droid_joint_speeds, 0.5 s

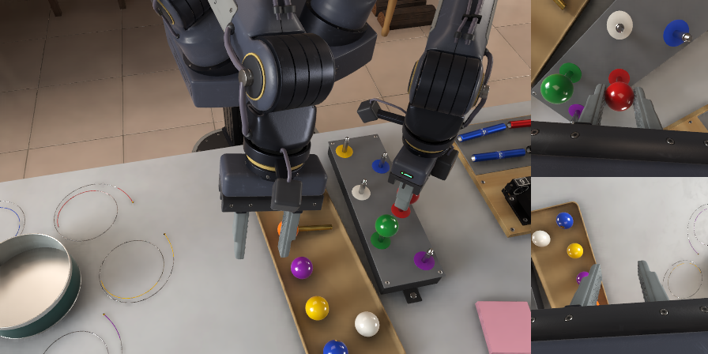R joints -18 40 -21 65 -22 63 21, 630 -260 182, 25 -22 -94, -25 -96 16, 45. L joints -11 59 28 62 -46 77 -102, 579 10 85, 4 4 -100, -56 83 1, 34. Torso joints 428. Camera 870 -350 664, -56 22 -80, 37 93 0

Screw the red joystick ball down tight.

[0.00, 0.00, 0.00, 0.00, 0.00, 0.00, 0.00, 0.59, 0.13, 0.07, 0.31, 0.02, -0.26, 0.11, -1.91, 0.59, -0.001]
